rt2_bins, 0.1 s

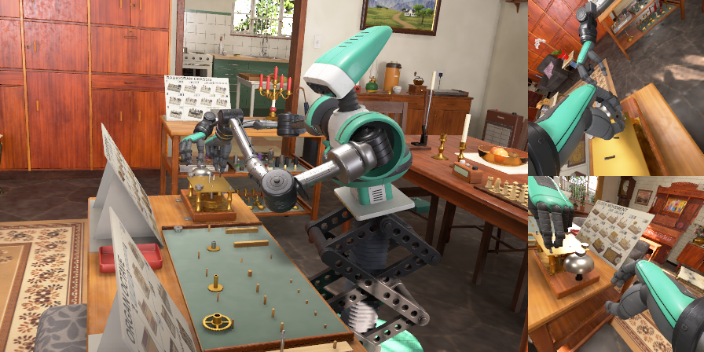R 580 -294 97, -5 52 -85, 72 61 32, 37, tips 15 21 124, 24 73 126, 6 73 125, -10 41 66, -21 40 59. L 490 -110 131, 2 0 -100, -25 97 -1, 17, tips 15 -30 124, 23 -62 125, 6 -62 126, -10 -43 56, -22 -42 51. Base. Camera 603 1579 595, -15 -95 -27, -99 13 8

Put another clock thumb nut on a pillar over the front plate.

0 128 128 128 128 128 128 158 128 128 128 128 128 128 128 128 128 128 128 128 128 128 128 128 128 127 128 128 128 249 128 128 128 128 128 128 128 128 128 128 128 128 128 128 128 128 128 128
